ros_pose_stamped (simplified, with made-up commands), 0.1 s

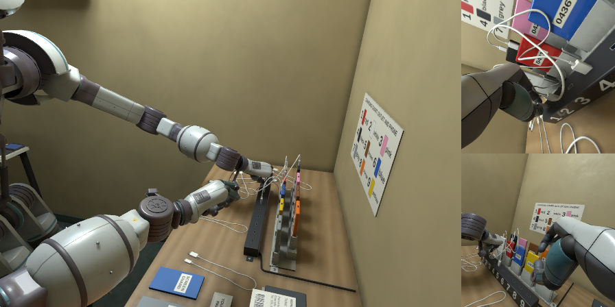R 675 -132 224, 49 52 -70, 76 14 64, 9, tips 24 37 133, 26 79 135, 8 54 93. L 880 228 74, 31 53 -79, -95 18 -25, 0, tips 20 -49 153, 24 -70 156, 9 -56 79. Base. Camera 611 -797 718, 9 89 -44, 100 -10 2
right_pose: {position: {x: 0.6750, y: -0.1322, z: 0.2239}, orientation: {x: 0.533, y: 0.752, z: 0.384, w: 0.057}}
right_gripper: {position: 0.0092}
right_thumb: {thumb_x: 0.0238, thumb_y: 0.0372, thumb_z: 0.1335}
right_index: {index_x: 0.0260, index_y: 0.0794, index_z: 0.1355}
right_middle: {middle_x: 0.0083, middle_y: 0.0543, middle_z: 0.0929}
left_pose: {position: {x: 0.8797, y: 0.2277, z: 0.0741}, orientation: {x: -0.632, y: 0.705, z: 0.098, w: 0.308}}
left_gripper: {position: 0.0000}
left_thumb: {thumb_x: 0.0195, thumb_y: -0.0486, thumb_z: 0.1527}
left_index: {index_x: 0.0242, index_y: -0.0705, index_z: 0.1557}
left_middle: {middle_x: 0.0086, middle_y: -0.0557, middle_z: 0.0789}
base: {forward: 0.0000, left: 0.0000, turn_left: 0.000}

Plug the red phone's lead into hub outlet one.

right_pose: {position: {x: 0.6760, y: -0.1320, z: 0.2238}, orientation: {x: 0.533, y: 0.752, z: 0.383, w: 0.057}}
right_gripper: {position: 0.0095}
right_index: {index_x: 0.0259, index_y: 0.0801, index_z: 0.1355}
right_middle: {middle_x: 0.0083, middle_y: 0.0543, middle_z: 0.0928}
left_pose: {position: {x: 0.8803, y: 0.2297, z: 0.0693}, orientation: {x: -0.631, y: 0.706, z: 0.100, w: 0.306}}
left_gripper: {position: 0.0005}
left_thumb: {thumb_x: 0.0234, thumb_y: -0.0630, thumb_z: 0.1479}
left_index: {index_x: 0.0272, index_y: -0.0529, index_z: 0.1494}
left_middle: {middle_x: 0.0087, middle_y: -0.0558, middle_z: 0.0789}
base: {forward: 0.0000, left: -0.0001, turn_left: 0.000}
